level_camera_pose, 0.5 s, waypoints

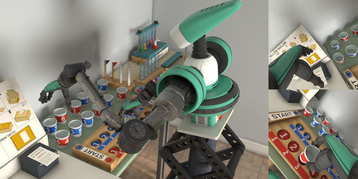R -6 895 1278, -1 100 -1, -98 -1 19, 47, tips 15 13 124, 24 75 125, 6 75 125, -10 43 56, -22 42 51. L -301 686 1104, -5 100 2, 87 6 -49, 96, tips 15 12 123, 21 -106 124, 4 -106 125, -12 -107 122, -28 -104 102. Base. Camera 998, 1 49 87, 100 -2 0
R498724570499600499402499519047t500500500i500500500m500500500r500500500l500500500 L425672526495600502587506451096t500500500i500500500m500500500r500500500l500500500 B500500500

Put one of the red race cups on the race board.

R498726570499600499402499519033t500511499i499496499m500495498l501498501 L425671526495600502587505451096
